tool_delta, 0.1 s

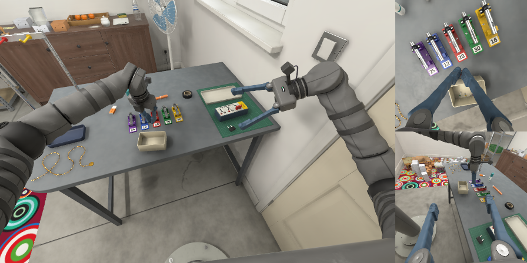R 139 366 425, -89 46 5, -9 -28 96, 124. L -217 542 547, 0 98 20, 95 6 -30, 3. Camera 624, 0 75 66, 100 0 0

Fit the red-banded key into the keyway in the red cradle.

R500500500 L524488506504505478499
